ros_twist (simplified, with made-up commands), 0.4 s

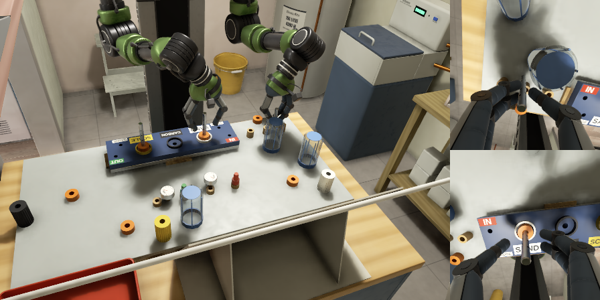R 438 14 105, 1 -1 -100, 6 -100 1, 48, tips 0 -33 145, 12 32 147, -12 32 147. L 435 236 93, 0 0 -100, 22 -98 0, 9, tips 0 14 146, 12 -14 147, -12 -12 147. Base. Camera 1239 -172 722, -72 23 -66, 26 96 5

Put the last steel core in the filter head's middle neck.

right_twist: {linear: {x: 0.100, y: -0.094, z: 0.084}, angular: {x: 0.00, y: -0.01, z: -0.38}}
right_gripper: {position: 0.052}
right_thumb: {thumb_x: 0.000, thumb_y: 0.000, thumb_z: 0.000}
right_index: {index_x: 0.000, index_y: 0.000, index_z: 0.000}
right_middle: {middle_x: 0.000, middle_y: 0.000, middle_z: 0.000}
left_twist: {linear: {x: 0.000, y: -0.002, z: -0.002}, angular: {x: 0.00, y: 0.00, z: 0.00}}
left_gripper: {position: 0.000}
left_thumb: {thumb_x: 0.000, thumb_y: -0.011, thumb_z: 0.000}
left_index: {index_x: 0.000, index_y: 0.014, index_z: 0.000}
left_middle: {middle_x: 0.000, middle_y: 0.013, middle_z: -0.002}
cmd_vel: {linear: {x: 0.000, y: 0.000}, angular: {z: 0.000}}
